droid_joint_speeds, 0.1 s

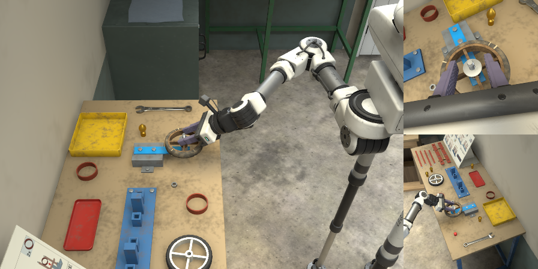R joints 84 95 -92 136 -141 70 80, 735 -137 104, 78 -22 -59, -26 -96 1, 45. Torso joints 603. Base. Camera 698 799 1013, -1 -72 -69, -100 2 0

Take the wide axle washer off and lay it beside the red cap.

[0.02, 0.00, 0.01, 0.00, 0.01, -0.01, -0.01, 0.96, 0.000, 0.000, 0.000, 0.00]
